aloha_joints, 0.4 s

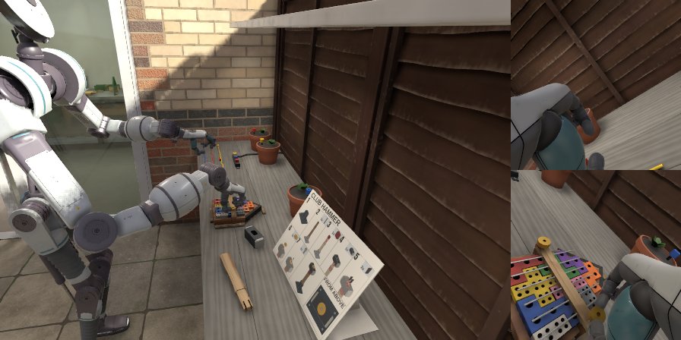R joints 38 26 -38 92 34 -64 8, 713 -89 841, 0 1 -100, 88 48 0, 9, tips 24 37 133, 26 76 136, 8 55 79. L joints 8 50 -16 120 -3 -53 55, 631 372 951, 45 12 -88, -88 -12 -47, 17, tips 24 -32 133, 25 -85 135, 9 -54 93. Torso joints 562. Base. Camera 570 -1225 1571, 19 89 -42, 98 -20 2
[0.137, 0.871, -0.279, 2.098, -0.048, -0.933, 0.953, 0.14, 0.024, -0.032, 0.133, 0.025, -0.085, 0.135, 0.009, -0.054, 0.093, 0.667, 0.459, -0.669, 1.613, 0.593, -1.111, 0.136, 0.07, 0.024, 0.037, 0.133, 0.026, 0.076, 0.136, 0.008, 0.055, 0.079, 0.562, 0.000, 0.000, 0.000]

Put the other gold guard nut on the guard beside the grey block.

[0.137, 0.871, -0.279, 2.098, -0.048, -0.933, 0.953, 0.14, 0.024, -0.032, 0.133, 0.025, -0.084, 0.135, 0.009, -0.054, 0.093, 0.664, 0.454, -0.668, 1.587, 0.607, -1.092, 0.123, 0.00, 0.025, 0.043, 0.131, 0.028, 0.070, 0.133, 0.008, 0.055, 0.080, 0.562, 0.000, 0.000, 0.000]
